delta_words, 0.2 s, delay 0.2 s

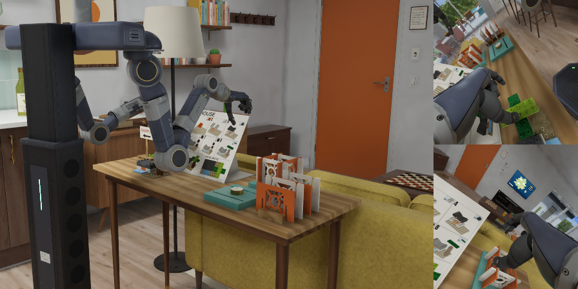R 93 242 1748, 32 90 30, 65 -44 62, 70, tips 14 4 124, 24 90 125, 6 89 125, -10 41 66, -22 39 59. L -219 396 1856, -2 99 -11, -73 6 68, 49, tips 16 -3 124, 14 -91 125, 6 -44 74, -10 -41 64, -22 -39 57. Base. Camera 523, 0 20 98, 100 0 0

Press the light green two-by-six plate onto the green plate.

R right 0 close 1t500500500i500500500m500500500l500500500 L right 7 down 6 near 7 tipright 2 open 1t499501500i500500500m500500500r500501501l501500502
